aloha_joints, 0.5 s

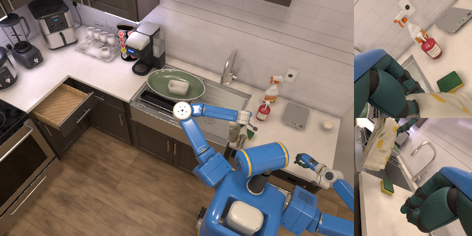R joints -31 101 29 137 126 -21 -32, 419 -198 1121, 25 34 -91, 54 73 43, 0, tips 10 44 120, 23 46 124, 3 52 126. L joints 110 85 -84 136 79 -73 78, 478 157 1196, 7 0 -100, -100 2 -7, 4, tips 4 -28 123, 21 -43 123, 3 -50 127. Torso joints 655. Base. Camera -563 124 2468, 55 26 -79, 46 -89 3
[1.923, 1.482, -1.470, 2.366, 1.374, -1.268, 1.357, 0.04, 0.004, -0.028, 0.123, 0.021, -0.043, 0.123, 0.003, -0.050, 0.127, -0.543, 1.765, 0.509, 2.383, 2.193, -0.371, -0.556, 0.00, 0.010, 0.044, 0.120, 0.023, 0.046, 0.124, 0.003, 0.052, 0.126, 0.655, 0.000, 0.000, 0.000]

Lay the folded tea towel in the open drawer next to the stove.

[1.923, 1.484, -1.470, 2.367, 1.376, -1.268, 1.356, 0.00, 0.020, -0.069, 0.106, 0.017, -0.022, 0.110, 0.006, -0.033, 0.117, -0.545, 1.767, 0.512, 2.385, 2.189, -0.369, -0.551, 0.00, 0.008, 0.043, 0.121, 0.023, 0.047, 0.124, 0.003, 0.050, 0.126, 0.655, -0.027, 0.125, -0.008]
